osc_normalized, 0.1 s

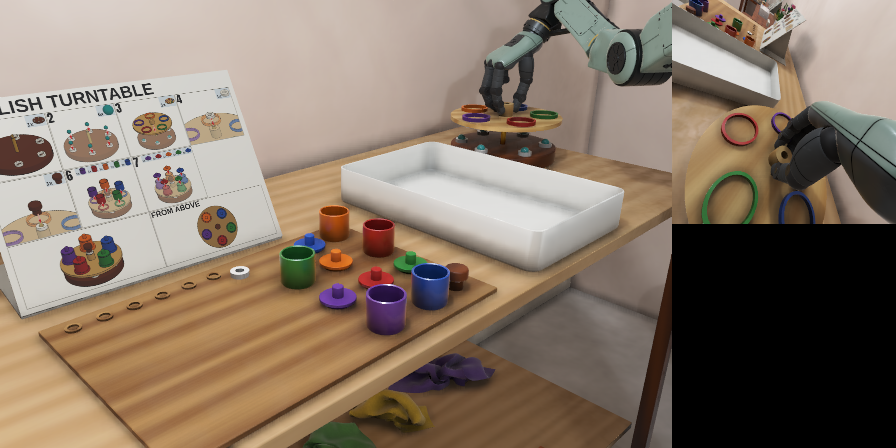R 673 -264 926, -1 2 -100, 46 89 1, 21, tips 20 35 149, 31 76 150, 8 75 149, -13 52 68. Base. Camera -123 1044 1245, 67 -64 -38, -69 -72 -1

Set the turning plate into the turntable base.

[-0.001, 0.001, -0.008, -0.001, -0.001, 0.016, 0.89, 0.000, 0.000, 0.000, 0.000, 0.000, 0.000, 0.000, 0.000, 0.000, 0.000, 0.000, 0.000, 0.000, 0.000, 0.000]
